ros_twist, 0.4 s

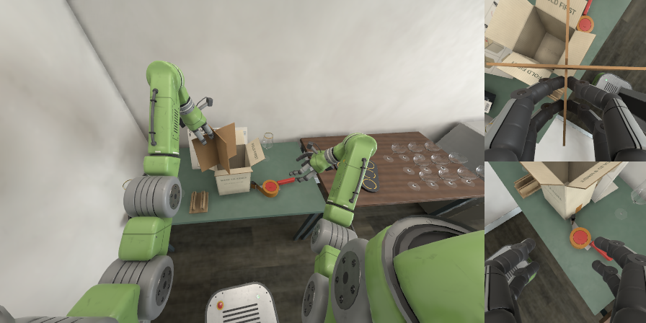R 523 -342 389, 37 44 -82, 77 -64 0, 78, tips 18 -47 147, 18 47 147, -18 47 147, -18 -47 147. L 625 39 538, 13 -26 -96, -90 -44 0, 0, tips 18 7 146, 18 -6 146, -18 -6 146, -18 7 146. Base. Head -10 48. Camera 113 -16 951, 66 -11 -74, -17 -99 0

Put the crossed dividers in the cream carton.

right_twist: {linear: {x: 0.000, y: 0.000, z: 0.000}, angular: {x: 0.00, y: 0.00, z: 0.00}}
right_gripper: {position: 0.078}
right_thumb: {thumb_x: 0.000, thumb_y: 0.000, thumb_z: 0.000}
right_index: {index_x: 0.000, index_y: 0.000, index_z: 0.000}
right_middle: {middle_x: 0.000, middle_y: 0.000, middle_z: 0.000}
right_ring: {ring_x: 0.000, ring_y: 0.000, ring_z: 0.000}
left_twist: {linear: {x: 0.000, y: 0.001, z: 0.000}, angular: {x: 0.00, y: 0.00, z: 0.00}}
left_gripper: {position: 0.000}
left_thumb: {thumb_x: 0.000, thumb_y: 0.000, thumb_z: 0.000}
left_index: {index_x: 0.000, index_y: 0.000, index_z: 0.000}
left_middle: {middle_x: 0.000, middle_y: 0.000, middle_z: 0.000}
left_ring: {ring_x: 0.000, ring_y: 0.000, ring_z: 0.000}
cmd_vel: {linear: {x: 0.021, y: -0.002}, angular: {z: -0.010}}
head: {pan: 0.00, tilt: 0.00}
